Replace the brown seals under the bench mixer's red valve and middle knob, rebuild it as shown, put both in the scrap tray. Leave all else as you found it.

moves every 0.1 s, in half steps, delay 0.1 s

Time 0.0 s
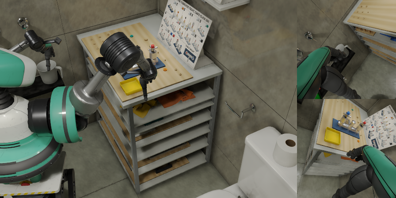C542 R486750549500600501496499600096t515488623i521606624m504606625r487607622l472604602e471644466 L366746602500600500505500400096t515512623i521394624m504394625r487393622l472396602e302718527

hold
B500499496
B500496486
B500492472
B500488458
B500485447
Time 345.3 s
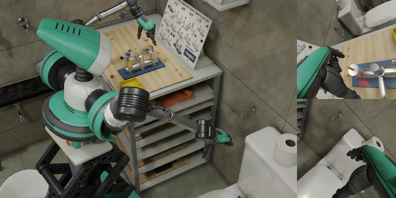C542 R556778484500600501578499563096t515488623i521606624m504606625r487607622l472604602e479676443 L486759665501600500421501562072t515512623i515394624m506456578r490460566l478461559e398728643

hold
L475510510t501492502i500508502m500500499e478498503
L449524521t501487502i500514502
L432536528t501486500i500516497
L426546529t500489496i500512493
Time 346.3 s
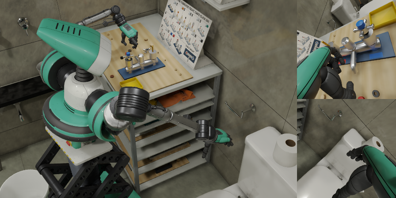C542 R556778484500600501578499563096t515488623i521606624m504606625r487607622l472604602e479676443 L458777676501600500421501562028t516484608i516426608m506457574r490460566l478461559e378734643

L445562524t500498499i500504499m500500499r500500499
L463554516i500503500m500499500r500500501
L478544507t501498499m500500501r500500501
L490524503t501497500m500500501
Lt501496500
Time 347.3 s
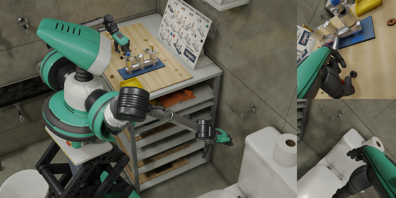C542 R556778484500600501578499563096t515488623i521606624m504606625r487607622l472604602e479676443 L447792681501600500421501562014t517474606i518434607m506456573r490460565l479461559e371737641

L500522500
L498540500
L498540500
L498528500
L500512500
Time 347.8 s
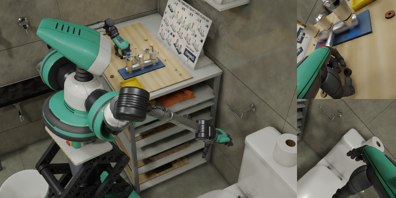C542 R556778484500600501578500563096t515488623i521606624m504606625r487607622l472604602e479676443 L447800681501600500421501562016t517475607i517431608m506456574r490460566l479461559e372739641

hold
L500506500
hold
L498504500t500497500i500502500
L498500500t501495500i501505500
L500494500
Li501505500
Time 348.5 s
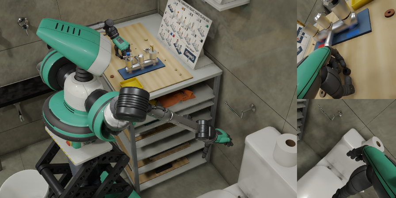C542 R556778484500600501578500563096t515488623i521606624m504606625r487607622l472604602e479676443 L447800681501600500421501562012t517472606i518435607m506456574r490460566l479461559e372740641

Li500505500
Lt500499500
Lt499498500i500505500
Lt500498500i500502500
Lt500499499i500501499
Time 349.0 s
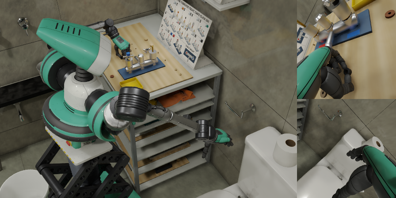C542 R556778484500600501578499563096t515488623i521606624m504606625r487607622l472604602e479676443 L447799681501600500421501562006t517469607i518440608m506456574r490460566l479461559e372740641

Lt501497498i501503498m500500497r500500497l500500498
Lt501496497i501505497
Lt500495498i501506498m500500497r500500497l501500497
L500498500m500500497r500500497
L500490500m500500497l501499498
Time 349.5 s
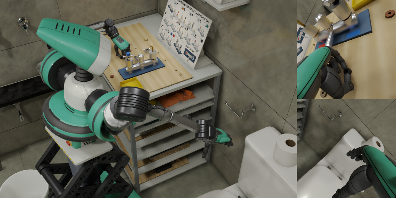C542 R556778484500600501578499563096t515488623i521606624m504606625r487607622l472604602e479676443 L447799681501600500421501562005t518468606i518440608m506456571r490460563l479461556e372740641

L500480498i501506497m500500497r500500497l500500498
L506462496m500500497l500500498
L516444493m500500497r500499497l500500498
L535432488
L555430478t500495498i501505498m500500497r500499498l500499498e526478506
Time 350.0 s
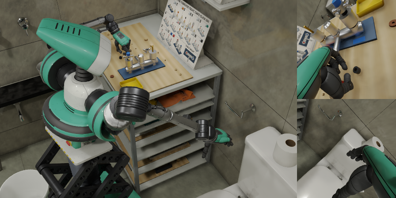C542 R556778484500600501578499563096t515488623i521606624m504606625r487607622l472604602e479676443 L450789680501600500421501562000t518465605i519444606m506456566r490460559l479460553e371738641

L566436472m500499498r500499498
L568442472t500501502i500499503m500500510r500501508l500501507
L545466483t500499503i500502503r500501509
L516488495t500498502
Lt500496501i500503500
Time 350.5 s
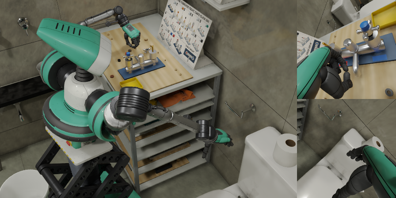C542 R557778484500600501578500563096t515488623i521606624m504606625r487607622l472604602e479676443 L464776674501600500421501562000t518462606i519447608m507457573r490460565l478461559e380734643

Lt500499500i500497500
L480514499t500506499i499491499
L456534499t500511500i498487499
L434548500t499513501i498487500
L420556501
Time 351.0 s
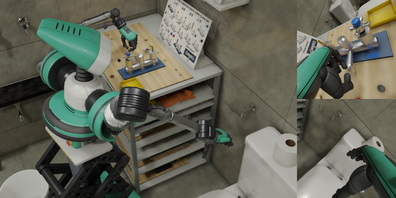C542 R557778484500600501578500563096t515488623i521606624m504606625r487607622l472604602e479676443 L458781674501600500421501562007t518469607i518437607m507456574r490460566l478461559e376735643

L428552501t500504499
L446540499t500501499
L470522500
hold
hold
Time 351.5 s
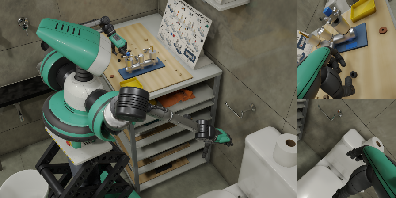C542 R556778484500600501578499563096t515488623i521606624m504606625r487607622l472604602e479676443 L443791674501600500421501562016t517474606i517431608m507456574r490460566l478461559e363737639

L500500500
hold
hold
L498502502
hold
L500500500
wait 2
L500522498
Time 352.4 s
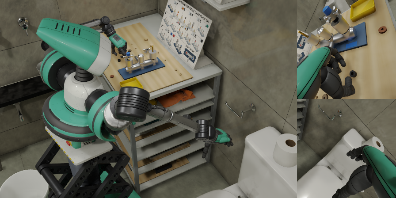C542 R556778484500600501578499563096t515488623i521606624m504606625r487607622l472604602e479676443 L443792674501600500421501562016t517475606i517431608m507456574r490460566l478461559e363737639

L498542498
L498540500
L500528500
L500514500
hold
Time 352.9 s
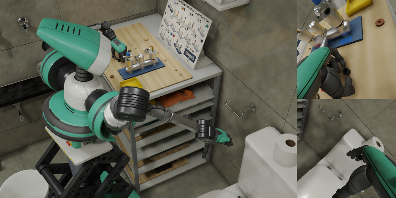C542 R556778484500600501578500563096t515488623i521606624m504606625r487607622l472604602e479676443 L443800674501600500421501562016t517475606i517431608m507456574r490460566l478461559e364738639

hold
L500498500t500495500i500505500
L500496500
Li501505500
Li501505500
Lt500499500i500505500
